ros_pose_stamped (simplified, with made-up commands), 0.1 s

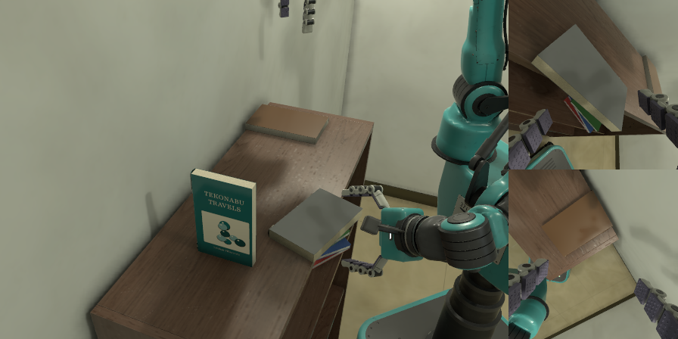R 460 -403 247, 0 0 -100, 0 -100 0, 116. L 582 87 30, 22 -83 -52, -24 -56 79, 116. Camera 993 644 639, -31 -76 -58, -93 38 0
right_pose: {position: {x: 0.4603, y: -0.4031, z: 0.2471}, orientation: {x: -1.000, y: 0.000, z: 0.001, w: 0.001}}
right_gripper: {position: 0.1160}
left_pose: {position: {x: 0.5821, y: 0.0867, z: 0.0303}, orientation: {x: 0.870, y: -0.055, z: 0.153, w: 0.465}}
left_gripper: {position: 0.1160}

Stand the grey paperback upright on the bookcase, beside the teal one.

right_pose: {position: {x: 0.4603, y: -0.4031, z: 0.2469}, orientation: {x: -1.000, y: 0.000, z: 0.001, w: 0.000}}
left_pose: {position: {x: 0.5776, y: 0.0887, z: 0.0197}, orientation: {x: 0.794, y: 0.035, z: 0.138, w: 0.590}}
